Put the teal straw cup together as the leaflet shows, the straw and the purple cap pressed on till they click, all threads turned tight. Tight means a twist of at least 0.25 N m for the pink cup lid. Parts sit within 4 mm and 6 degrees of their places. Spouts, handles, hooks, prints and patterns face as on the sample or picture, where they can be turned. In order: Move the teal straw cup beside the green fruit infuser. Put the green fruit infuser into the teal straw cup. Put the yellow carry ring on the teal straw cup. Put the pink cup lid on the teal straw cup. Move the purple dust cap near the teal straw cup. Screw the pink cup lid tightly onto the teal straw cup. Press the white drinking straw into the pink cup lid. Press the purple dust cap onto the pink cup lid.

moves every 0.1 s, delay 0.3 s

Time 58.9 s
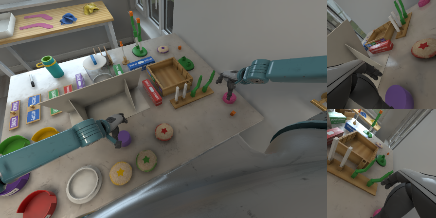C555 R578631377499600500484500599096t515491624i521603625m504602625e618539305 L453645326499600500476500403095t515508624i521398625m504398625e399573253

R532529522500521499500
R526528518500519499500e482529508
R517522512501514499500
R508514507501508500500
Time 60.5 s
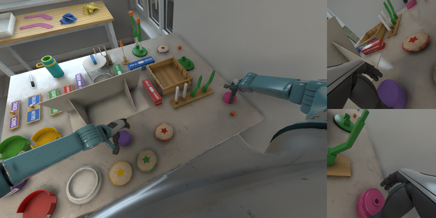C555 R601658391500600500534500594087t515496625i521597626m504598625e604566310 L453654325500600500469500405086t515504624i521402626m504403625e401575253

Rt500499499i500501499m500499500 Lt500499500i500501500m500501500
Rt500495499m500502500 Lt500494500i500503500m500503500
Rt500490498i500507499 Lt500487500i500507500m500505499
Rt500500499i500497500m500496500 Lt500500499i500499500m500502500
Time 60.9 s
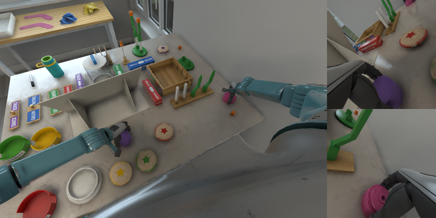C555 R601663391500600500534500594072t515505626i521590626m504594625e600571311 L453659325500600500469500405079t515499625i521405626m504406625e403578253

R501500500500501500500t500508500i500489500m500490500 L500500500500501500500t500498499i500504499m500506500
R501500500500502500500t500513500i500487500m500488500 L500500500500502500500t500498499i500507499m500510500
R500500500500502500500t500504500i500498500m500499500 Lt500495500i500509499m500511500
R499499500t500510500i500495500m500499500 L500499500t500499500m500500501
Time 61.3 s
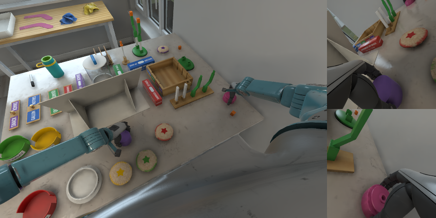C555 R601663391500600500534500594080t515499624i521594625m504594625e600571311 L453659325500600500469500405068t515493625i521408626m504410625e403578253

R499494499500496501500t501519499i500489500m500496499 L500495500500499500500t500490500m500501500
R498488499500491501500t501525498i499484499m500493499 L499488500500497500500t501479499i500507500m500503499
R493477495500484500500m500493499 L495477499500496500500t501472497i500512500m500508498
R484468490500478500500t502525497i499481498m500490499 L490467499500497500500t501475497i499514499e483483498
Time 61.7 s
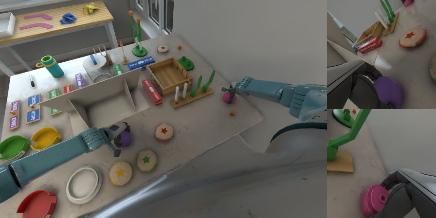C555 R600662391500600500536500593068t515506624i521588625m504589625e600571311 L453659325500600500467500406063t515494624i521415625m504415626e403577253

R475463484500474500500i500481499 L484461499500497500500t501476496i499517499m501511498e479476498
R467463480500471500500 L480459499500497500500
R463464477500470500500 L478458499500496500500
R461465477499470501500 L479461499499497500500
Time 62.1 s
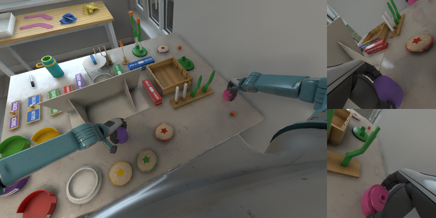C555 R596651388500600500510500599065t515507624i521587625m504587625e608562309 L450648325500600500472500404059t515489624i521414625m504414625e398574252

R460467477499470501500 L484471499499498500500
R458469478500470500500 L490482500
R456471478500470500500 L496492500500499500500
R454474479499470501500 L499497500
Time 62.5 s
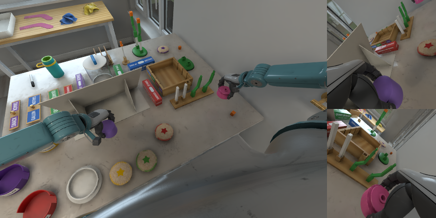C555 R580636379500600500467500594065t515507624i522587625m504587625e616546307 L442631325500600500476500403059t515489624i521415625m504415625e389563249

R452477479499470501500
R450480480499469501500
R449484481500469500500
R448487482500470500500
